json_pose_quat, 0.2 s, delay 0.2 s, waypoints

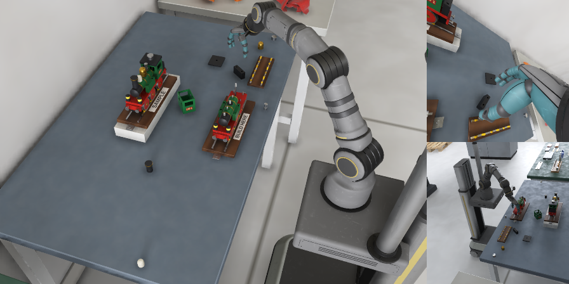R 503 -361 175, -1 0 -100, 80 -60 -1, 64, tips 13 1 105, 20 78 106, 6 78 105. Base. Camera 183 844 1061, 22 -64 -74, -95 -32 -1
{"arm": {"position": [0.503, -0.361, 0.175], "rotation": [0.003, -0.895, -0.446, 0.003], "gripper": 0.064, "thumb": [0.013, 0.001, 0.105], "index": [0.020, 0.078, 0.106], "middle": [0.006, 0.078, 0.105]}, "base": [0.000, 0.000, 0.000]}

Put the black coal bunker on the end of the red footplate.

{"arm": {"position": [0.519, -0.440, 0.125], "rotation": [-0.001, -0.901, -0.434, 0.000], "gripper": 0.065}, "base": [0.000, 0.001, 0.000]}
